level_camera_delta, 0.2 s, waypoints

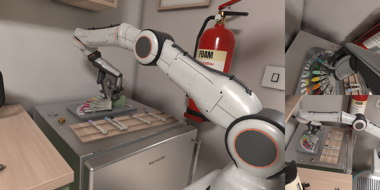R -145 244 918, 0 100 0, 95 0 32, 17, tips 21 47 176, 33 85 178, 9 86 178, -14 57 93, -30 55 83. Base. Camera 321, 3 24 97, 99 -11 0

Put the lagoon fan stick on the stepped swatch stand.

R501492501500500500502t500499500i500502500m500500500r500500501l500500502 B500500500
